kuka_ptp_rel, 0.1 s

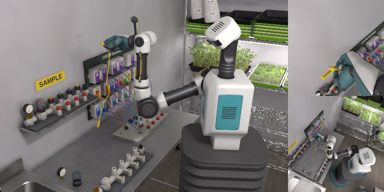R joints 64 -12 118 -29 -103 73, 536 -228 606, 89 34 -30, 36 -93 1, 1, tips 15 34 106, 19 56 108, 6 46 62, -10 44 56, -22 42 51. Torso joints 430. Base. Camera 247 1178 975, 6 -91 -40, -100 -7 0

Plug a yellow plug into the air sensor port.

PTP_REL {A1 1.87, A2 -0.13, A3 0.90, A4 -1.67, A5 -1.30, A6 -0.41}
GRIP(0.0)
